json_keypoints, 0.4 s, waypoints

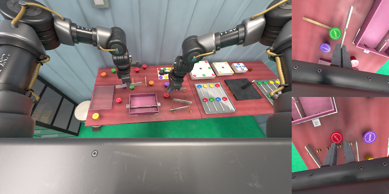R 479 -151 76, -1 12 -99, 100 5 0, 18. L 517 115 88, 1 0 -100, -98 -19 -1, 2. Base. Head 0 60. Camera 117 1 603, 51 0 -86, 0 -100 0
{"right": {"points": [479.8, -165.2, 194.7, 459.9, -151.8, 75.6, 497.9, -150.0, 75.5]}, "left": {"points": [515.8, 115.7, 208.5, 505.9, 113.4, 88.4, 527.3, 117.5, 88.5]}, "base": [0.0, 0.0, 0.000], "head": [-0.001, 1.041]}

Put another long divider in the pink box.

{"right": {"points": [524.0, -227.8, 185.1, 504.7, -228.2, 65.1, 542.6, -226.9, 65.0]}, "left": {"points": [441.7, 35.0, 199.7, 431.5, 34.1, 79.7, 451.4, 35.9, 79.7]}}
